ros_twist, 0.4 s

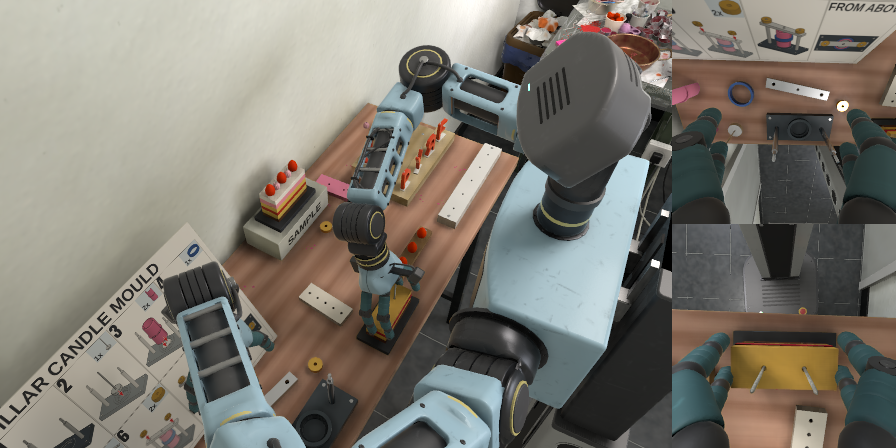R 261 8 61, -34 1 -94, 3 100 0, 99, tips 19 -58 132, 19 57 131, -19 58 131, -19 -58 131. L 401 300 204, 0 0 -100, -6 -100 0, 112, tips 19 66 131, 19 -66 131, -19 -66 131, -19 66 131. Base. Camera 86 518 974, 31 -55 -78, -89 -46 -3

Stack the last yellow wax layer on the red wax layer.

right_twist: {linear: {x: -0.001, y: -0.002, z: 0.001}, angular: {x: 0.00, y: 0.00, z: 0.00}}
right_gripper: {position: 0.112}
right_thumb: {thumb_x: 0.000, thumb_y: 0.000, thumb_z: 0.000}
right_index: {index_x: 0.000, index_y: 0.000, index_z: 0.000}
right_middle: {middle_x: 0.000, middle_y: 0.025, middle_z: 0.006}
right_ring: {ring_x: 0.000, ring_y: -0.023, ring_z: 0.006}
left_twist: {linear: {x: 0.000, y: 0.000, z: 0.000}, angular: {x: 0.00, y: 0.00, z: 0.00}}
left_gripper: {position: 0.112}
left_thumb: {thumb_x: 0.000, thumb_y: 0.000, thumb_z: 0.000}
left_index: {index_x: 0.000, index_y: 0.000, index_z: 0.000}
left_middle: {middle_x: 0.000, middle_y: 0.000, middle_z: 0.000}
left_ring: {ring_x: 0.000, ring_y: 0.000, ring_z: 0.000}
cmd_vel: {linear: {x: 0.000, y: 0.000}, angular: {z: 0.000}}
